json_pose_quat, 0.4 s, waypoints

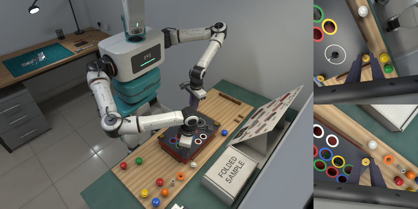R 524 -137 886, -1 0 -100, 43 -90 0, 22. L 367 137 886, -1 0 -100, -95 32 0, 22. Base. Camera 813 -587 1681, -54 51 -67, 72 70 -4
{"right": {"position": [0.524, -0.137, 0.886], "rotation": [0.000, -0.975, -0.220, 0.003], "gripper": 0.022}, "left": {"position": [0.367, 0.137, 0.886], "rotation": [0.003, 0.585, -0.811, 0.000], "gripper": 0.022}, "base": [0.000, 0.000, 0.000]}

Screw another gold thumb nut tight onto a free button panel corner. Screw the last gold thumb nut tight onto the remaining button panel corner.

{"right": {"position": [0.525, -0.138, 0.886], "rotation": [0.001, -1.000, 0.019, 0.003], "gripper": 0.014}, "left": {"position": [0.368, 0.139, 0.886], "rotation": [0.000, 0.375, -0.927, 0.000], "gripper": 0.012}, "base": [0.000, 0.000, 0.001]}
